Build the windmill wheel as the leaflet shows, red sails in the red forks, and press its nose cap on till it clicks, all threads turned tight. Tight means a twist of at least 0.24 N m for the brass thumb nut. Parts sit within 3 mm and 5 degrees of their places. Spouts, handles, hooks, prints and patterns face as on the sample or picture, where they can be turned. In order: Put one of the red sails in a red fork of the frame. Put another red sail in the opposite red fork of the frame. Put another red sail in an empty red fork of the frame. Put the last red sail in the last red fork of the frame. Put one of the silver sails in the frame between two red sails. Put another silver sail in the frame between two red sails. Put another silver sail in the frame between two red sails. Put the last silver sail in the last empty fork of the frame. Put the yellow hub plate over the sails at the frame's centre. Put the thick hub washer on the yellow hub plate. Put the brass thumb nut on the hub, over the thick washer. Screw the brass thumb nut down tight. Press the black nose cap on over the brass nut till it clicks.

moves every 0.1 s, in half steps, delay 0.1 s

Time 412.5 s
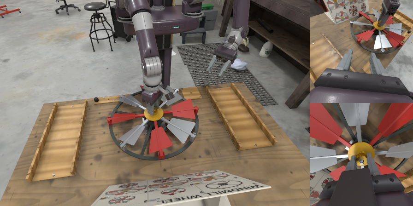C545 R500638381500600500557500582033e484537433 L571614417448562441425500566052e587515474

R497498500500562500500
R497498500500558500500
R498498501500548500500
R498498501500530500500
hold
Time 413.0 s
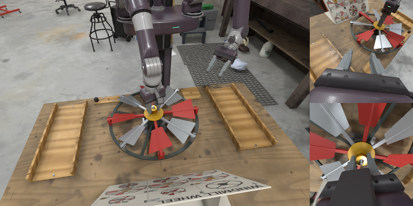C545 R500638381500600500587500550034e484537433 L571614417448562441425500566052e587515474

hold
hold
R498498501499500498517
hold
hold
